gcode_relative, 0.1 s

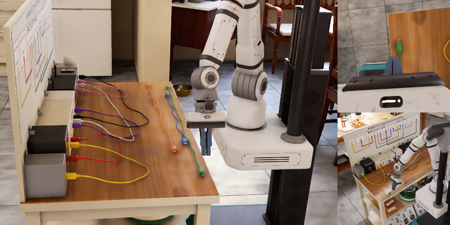R 280 353 814, 0 36 -93, 100 2 0, 4. Base. Camera 555 1654 1471, -11 -92 -37, -99 11 3

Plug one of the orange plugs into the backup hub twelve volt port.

G91 G1 X0.0 Y0.0 Z0.0 A0.0 B0.0 C0.0 S0.0
